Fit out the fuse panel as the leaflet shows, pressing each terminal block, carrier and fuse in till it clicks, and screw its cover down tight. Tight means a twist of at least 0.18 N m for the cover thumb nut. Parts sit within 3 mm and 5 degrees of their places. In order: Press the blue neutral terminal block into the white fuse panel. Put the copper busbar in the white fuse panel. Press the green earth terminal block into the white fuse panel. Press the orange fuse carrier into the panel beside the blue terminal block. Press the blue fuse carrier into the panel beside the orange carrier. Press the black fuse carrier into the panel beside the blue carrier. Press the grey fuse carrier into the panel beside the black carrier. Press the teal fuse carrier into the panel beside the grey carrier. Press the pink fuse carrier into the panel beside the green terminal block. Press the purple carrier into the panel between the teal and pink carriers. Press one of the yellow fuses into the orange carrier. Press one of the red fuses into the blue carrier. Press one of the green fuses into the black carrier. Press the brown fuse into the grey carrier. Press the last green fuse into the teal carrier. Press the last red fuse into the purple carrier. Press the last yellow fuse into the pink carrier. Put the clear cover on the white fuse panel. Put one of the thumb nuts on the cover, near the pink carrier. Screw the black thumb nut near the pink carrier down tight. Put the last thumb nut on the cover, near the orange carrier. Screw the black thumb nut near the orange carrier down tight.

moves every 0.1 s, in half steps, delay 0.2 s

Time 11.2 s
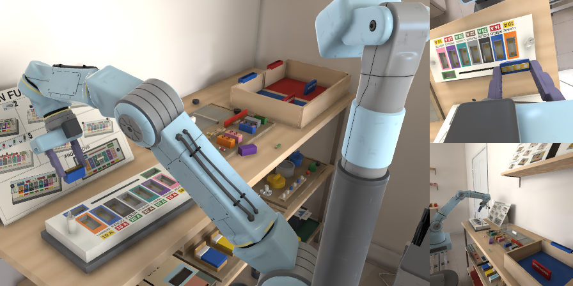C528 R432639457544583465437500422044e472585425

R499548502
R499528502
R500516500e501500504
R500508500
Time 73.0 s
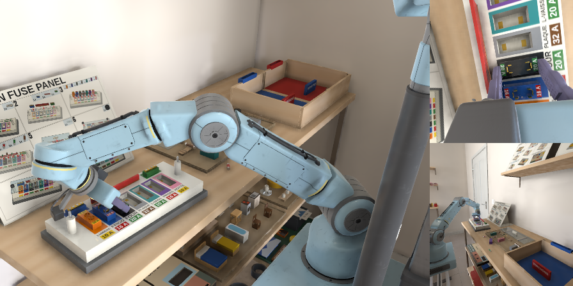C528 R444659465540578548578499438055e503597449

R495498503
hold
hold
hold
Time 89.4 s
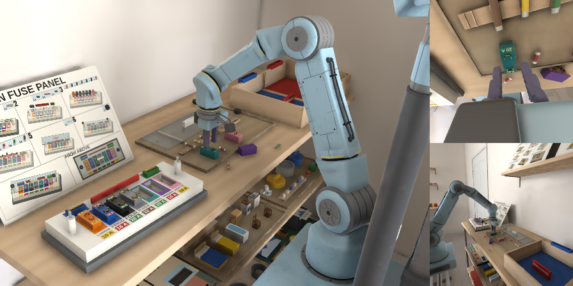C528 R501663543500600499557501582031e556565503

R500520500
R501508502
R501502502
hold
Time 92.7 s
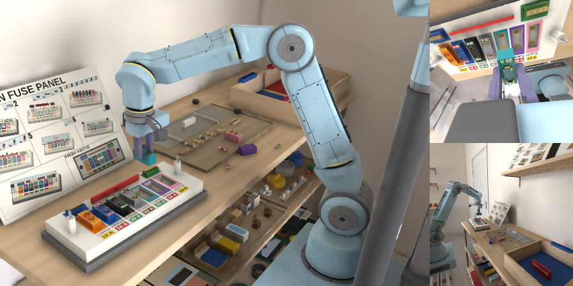C528 R460640474500600499563501578022e538565479

R502542501
R500528500
R499516502
R500508500
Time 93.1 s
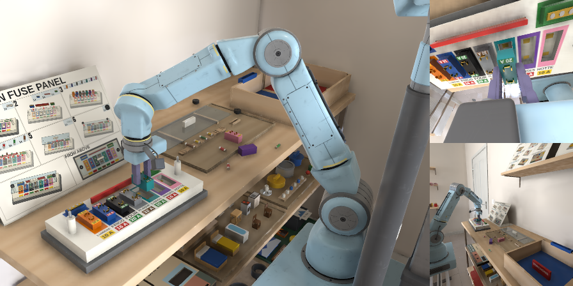C528 R460654474500600499563501578022e534568480

hold
hold
hold
R500504500
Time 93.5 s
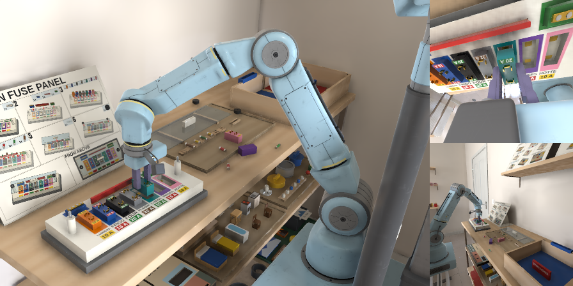C528 R460655474500600499563501578022e534568480

R499510502
R499516502
R500518500
R501520498
R500526500
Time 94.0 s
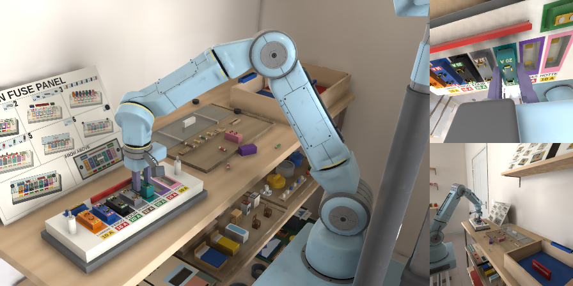C528 R460658474500600499563501578022e533569480

R500532500500500500500
R500538500
hold
hold
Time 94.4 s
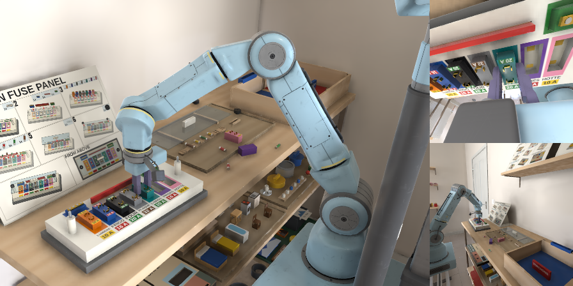C528 R460660474499600500563500578022e532569480

R500520500
R500512500
R500504500
R500498500
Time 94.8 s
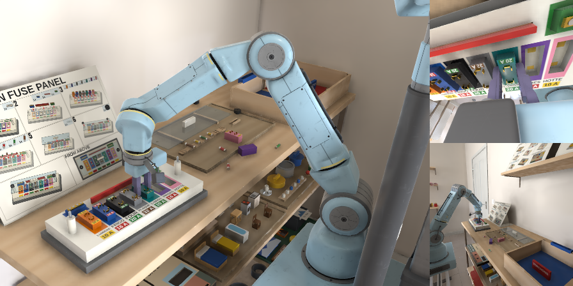C528 R460661474499600500563500578023e532569480

R500496500
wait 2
R499496498498500499510
R499496498498500499506
R499498498
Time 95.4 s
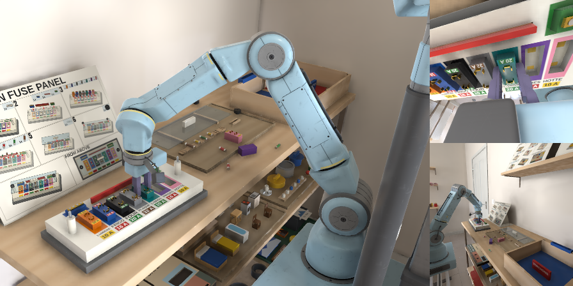C528 R460661474499600500563500578023e532569480

hold
hold
hold
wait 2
R500476500
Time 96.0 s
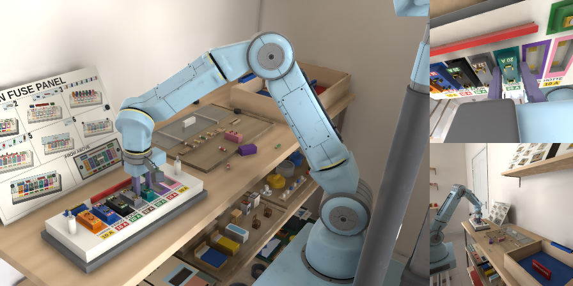C528 R460660473499600499563501578029e532569480

R500450500
R505426505
R512418518501498498503
R531436546
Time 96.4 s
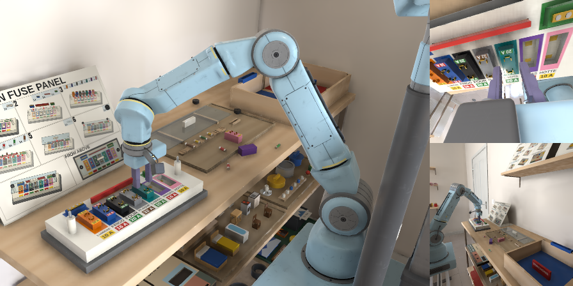C528 R460651474499600499563501578029e536567479

R546470573
R554498586500498500500
R554508586e542488527
R555512591500498500500
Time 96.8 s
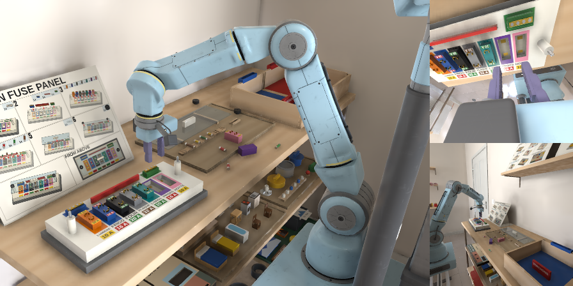C528 R469642488500600499562501578032e546562481

R555514591501498498500
R556512589
R554512586500498500500
R557514591
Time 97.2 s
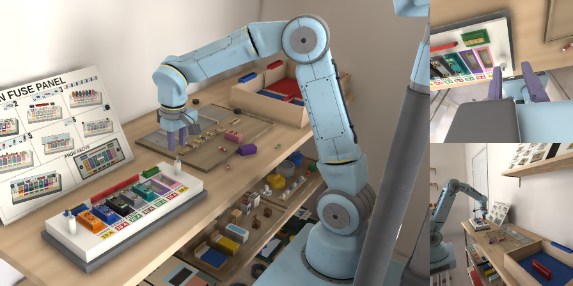C528 R481645507500600500561500579032e553560487

R555512591500498500500
R554512588
R556512589501498498500
R554512586
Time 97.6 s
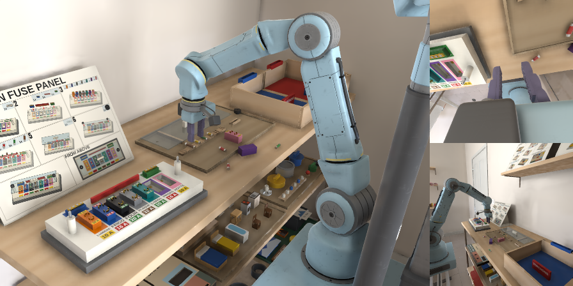C528 R493647528500600499560501580032e558560492

R556512589500498500500
R553512586500496500500
R555512591
R554512588
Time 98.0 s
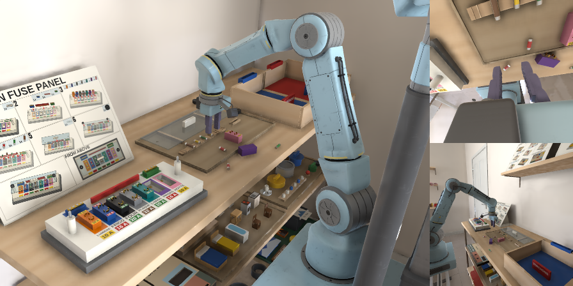C528 R506650547500600499558501582032e561562499

R554512586502498501500e518516547
R548518578
R543528568
R524536540
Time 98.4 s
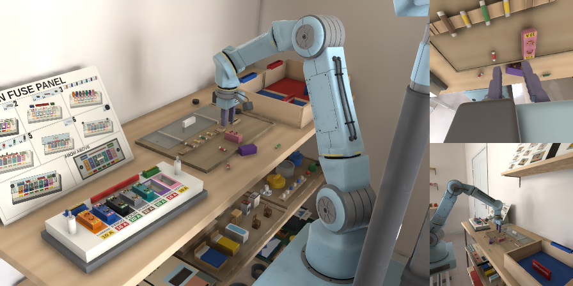C528 R517653566500600500557500582032e565566509

R510538517
R501524502
hold
hold
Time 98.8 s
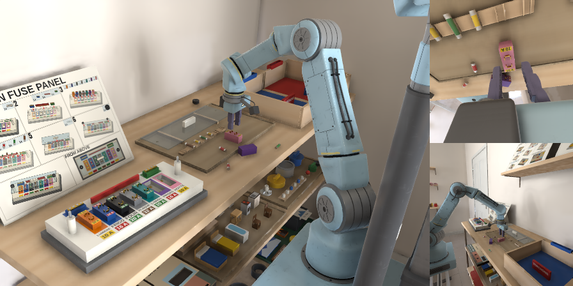C528 R521660571500600500557500582032e565569515

R500500500
R500502500
R502514501
R502528499498500499500
R501534498
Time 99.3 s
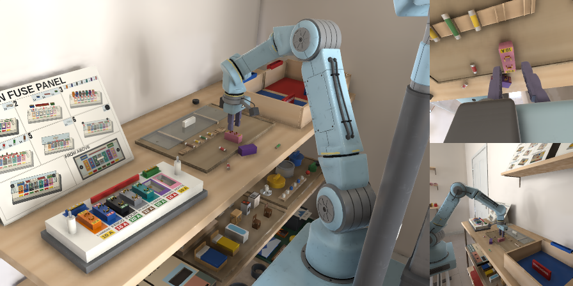C528 R521660571500600500557500582032e564569515

R500528500
R502518501
R501508502
hold
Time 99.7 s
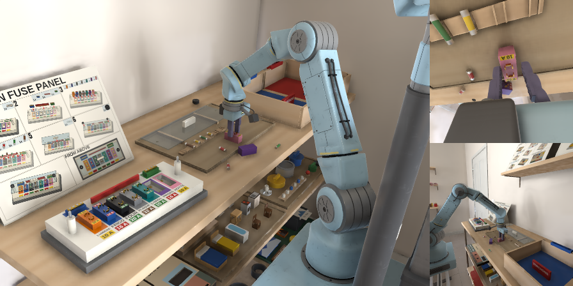C528 R521667571500600499557501582032e563571518

hold
R500500500500500500468
hold
hold
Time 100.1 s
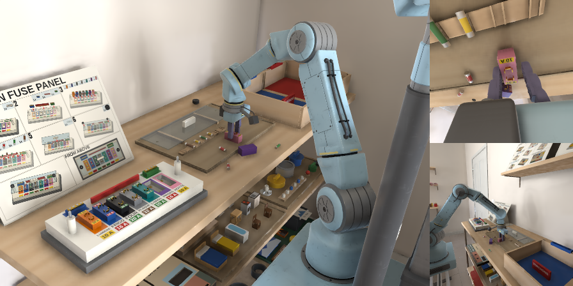C528 R521668571500600499557500582031e563571518

hold
hold
hold
hold
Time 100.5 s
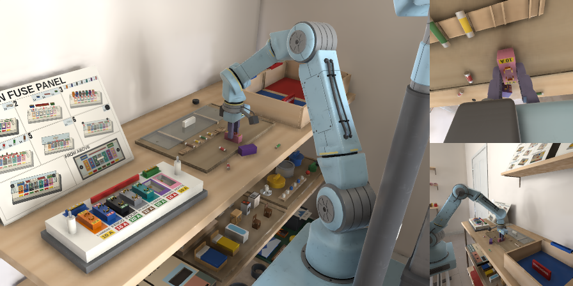C528 R521668571500600499557500582023e563571518

hold
R499476498
R493452488
R476446460
R459458432
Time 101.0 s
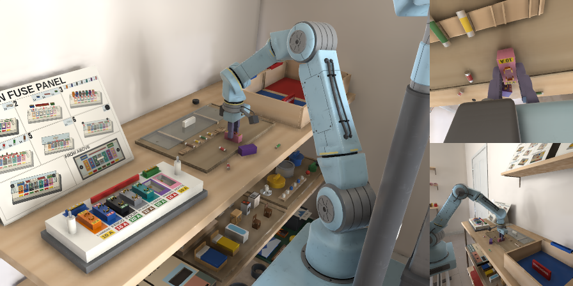C528 R521664571500600499557501582022e564569515

R448464412500502500500
R449470409
R447474408500502500500
R447476410498502499500
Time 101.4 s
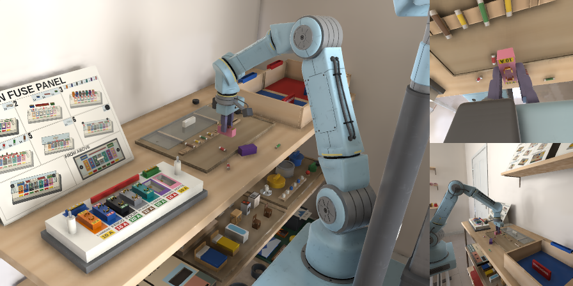C528 R512655556500600500558500582022e562563503

R445474409498502499500
R445474409500502500500
R447474408500502500500
R447474408500502500500
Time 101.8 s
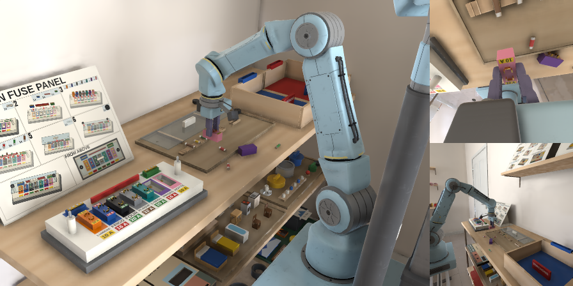C528 R500649536500600499559500581022e560560493

R447474410500504500500
R445474409
R446474412498502499500
R447476410
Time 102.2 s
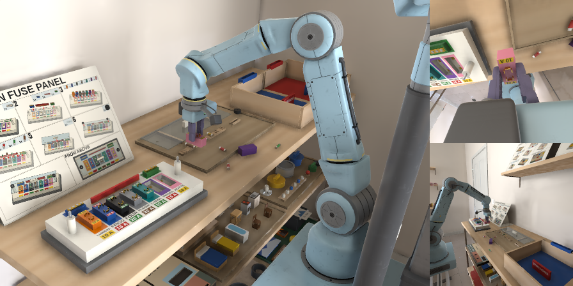C528 R488644515501600500561500579022e557559486

R447486410500502500500
R451502417e469510493
R465540442
R483572472
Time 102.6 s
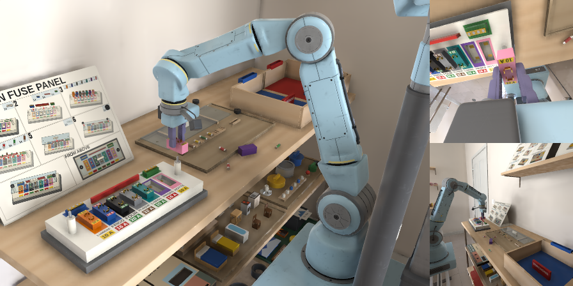C528 R476640495501600499562500578022e551560482

R494570492
R498546499
R502526501
R500518500
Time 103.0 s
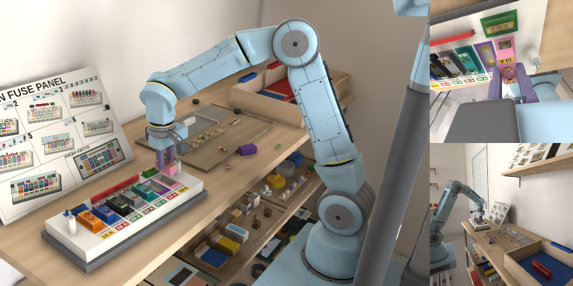C528 R473653489501600499562500579022e544563484

hold
hold
hold
R502506501499502502500
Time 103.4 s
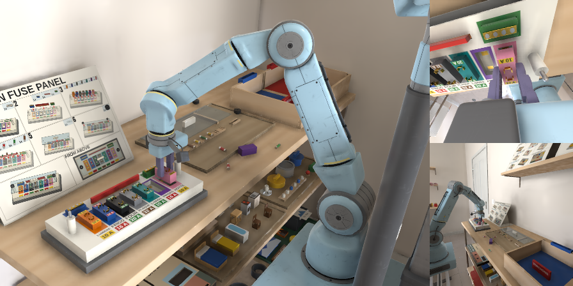C528 R473656489501600499562500578022e544564485

R502516501
R502522501499502502500
R500526500
R500532500
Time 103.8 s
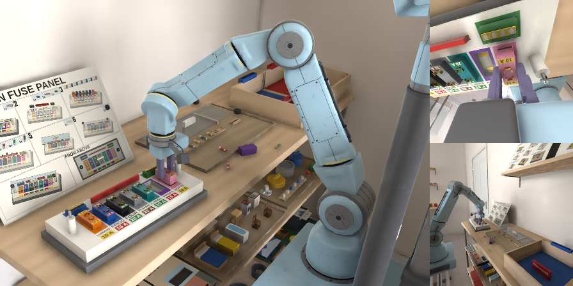C528 R473658489500600499563501578023e543564485

R500538500
R500536500
R502528501
R502520501
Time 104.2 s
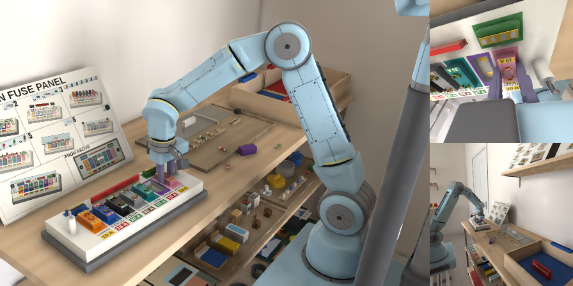C528 R473660489499600500563501577023e542565485

R502512501
R502504501
R502498501
R502496501
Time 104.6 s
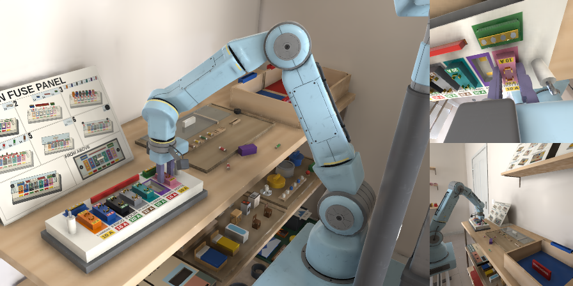C528 R473660489499600500563501577022e542565485

hold
hold
R501498498501500498510
R499498498501500498506
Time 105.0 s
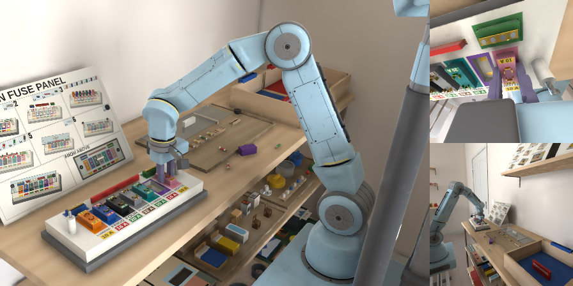C528 R473660489499600499563501577022e542565485

hold
hold
hold
hold
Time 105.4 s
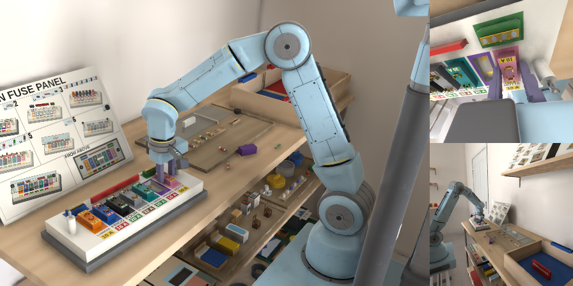C528 R473660489500600499563501577029e542565485

hold
R500478500
R500454500
R505430504499502498500
R513418514495502495534
R533440537489506488500
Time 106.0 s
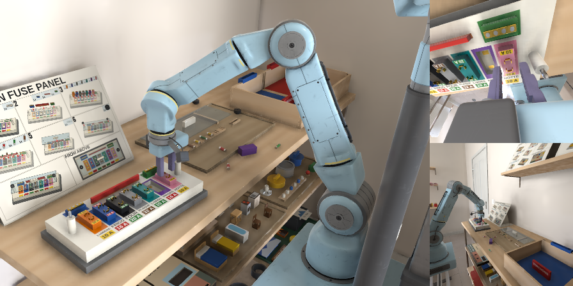C528 R473651489500600499564500577029e546562483

R554476559483510481500
R563502572479512477500
R565514572477514477500
R565520572476514476500
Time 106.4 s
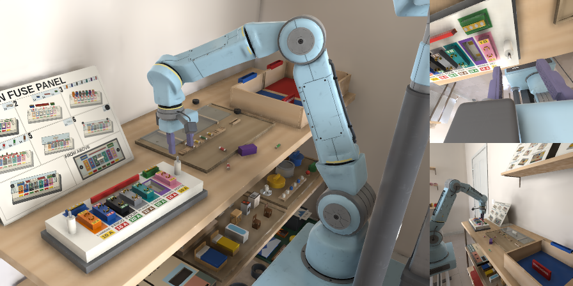C528 R481643499510599489568501574061e550561485

R564520574476514476500
R564518574476514476500e500524565
R563518572475512478500
R564520576474514480500
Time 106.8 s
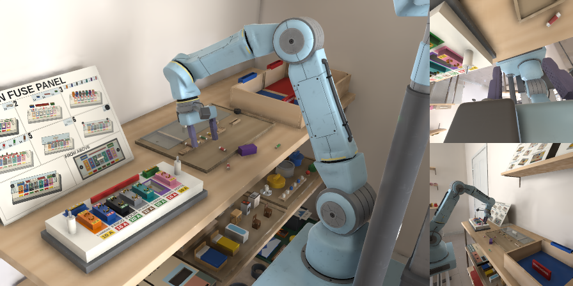C528 R497647517526591468576501565063e550566499

R563518572474514480500
R561518571474512480500
R560518573474512482500
R562516574474514482500
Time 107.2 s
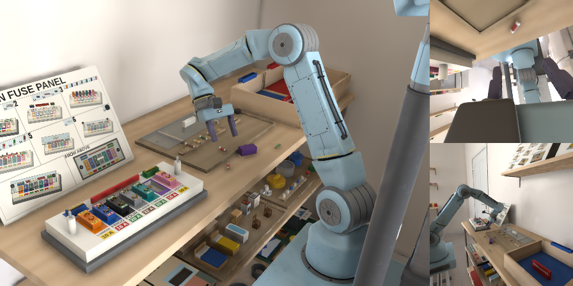C528 R511651533535578447583501556063e551573514

R559516569474514482500
R551524562475512485500
R543532552480508488500
R527538530487504494500
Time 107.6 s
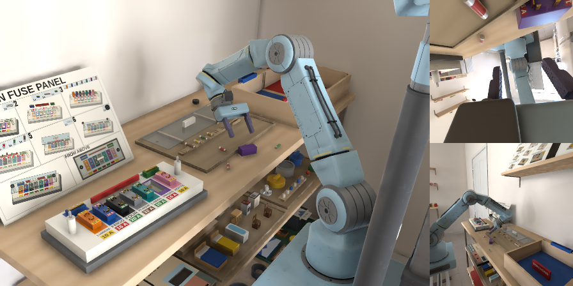C528 R524655549537561430588501548063e552585530

R511538512494502498500
R501524502
hold
hold
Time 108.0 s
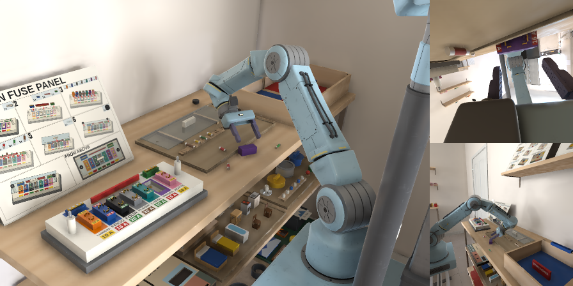C528 R528662553537555426589501545063e552591536

hold
R500476500502502501500
R500454500504508501497
R500460500512524503500
R499482502519542505500
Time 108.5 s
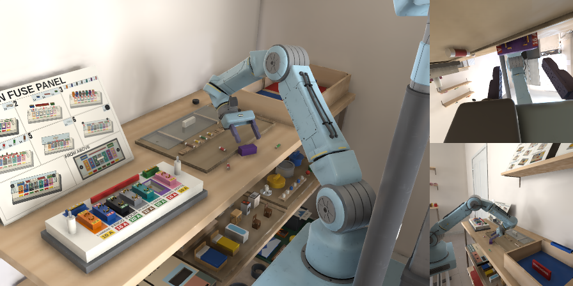C528 R528659553536556426590501544063e554588534

R501496504523550507500
R501502504526552505500
R498504506526552503500
R500502506525552501500
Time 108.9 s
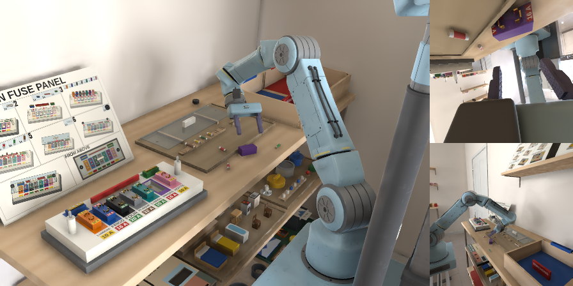C528 R528655553511568428599500515060e559579527

R502504507523550498500
R502504507524550494500
R504504509525552493500
R506502510524550490500
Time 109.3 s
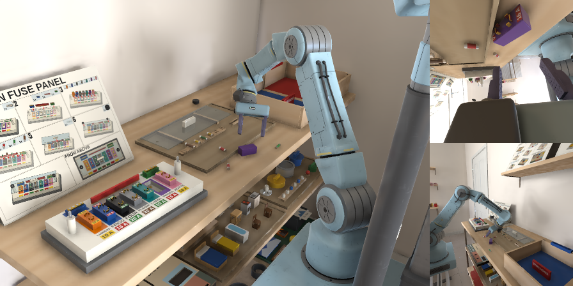C528 R528656555485581443597500476060e562571518

R505502510522550488500
R506502508521552485500
R508504509519552483500
R508502509518550482500
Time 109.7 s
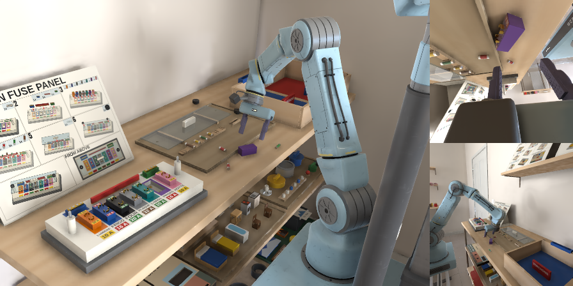C528 R529657557475591466580500440060e563565507

R510502507516550480500
R510502507515552477500
R510502507510550478500
R511502505509552477500
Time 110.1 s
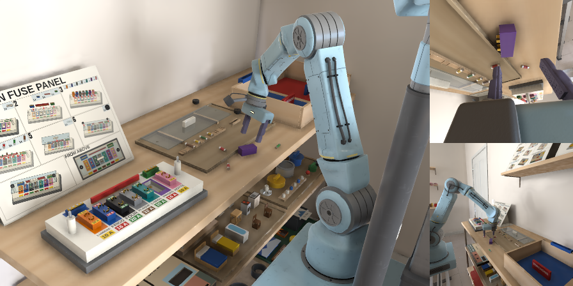C528 R531657559480597488552500414060e561562499

R513502506507552475500
R513500504503552474500
R513500504501552473500
R514502502499552475500
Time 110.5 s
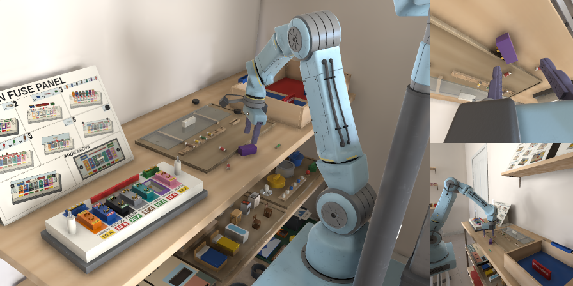C528 R534658560495600499515500401060e556562494

R512502501497552474500
R512502501495552474500e462520510
R510500501493550475500
R511500499490550478500
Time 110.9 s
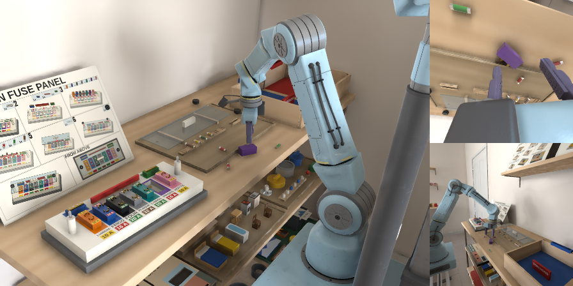C528 R537658560515599496475500403060e547565495

R509500496487550480500
R511500497485552479500
R511498497483550481500
R507500496480550482500
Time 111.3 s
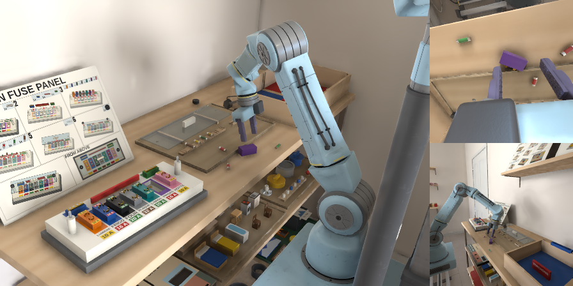C528 R539658560527594480440500420060e539572500

R505506497482548484500
R505514497482542489500
R502528499489526495500
R502538501495510496500
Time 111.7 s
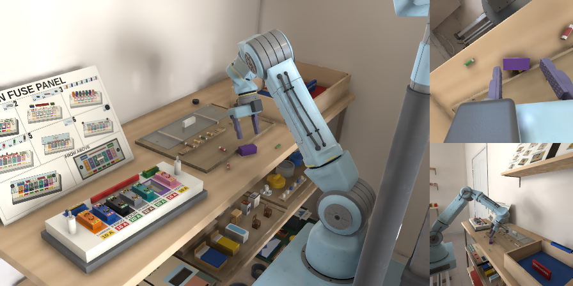C528 R541658559526586457415500448060e534579509

R501528498
R500510500500500500500
hold
hold
